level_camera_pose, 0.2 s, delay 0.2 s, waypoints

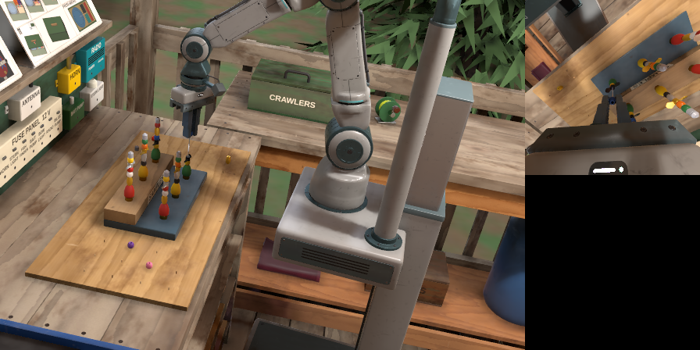R -88 698 1447, 1 100 -1, -63 0 -78, 12. Base. Camera 865, 7 48 87, 99 -14 0
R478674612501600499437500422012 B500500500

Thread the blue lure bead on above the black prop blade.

R478679612500600499437500422000
